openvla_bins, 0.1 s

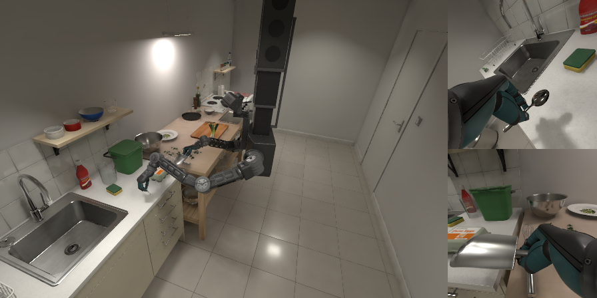R -331 75 1886, -37 93 -7, -87 -32 38, 0, tips 16 46 121, 22 53 126, 6 45 123, -11 53 119. L -520 256 1461, -6 87 49, 70 -32 64, 2, tips 15 -37 125, 21 -54 126, 4 -54 126, -13 -49 121. Base. Camera 1088, 4 -87 -50

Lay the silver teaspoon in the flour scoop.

128 128 128 128 128 128 0 128 128 128 128 128 128 128 128 128 128 128 128 128 122 124 128 128 128 0 128 128 128 128 128 128 128 128 128 128 128 128 128 128 128
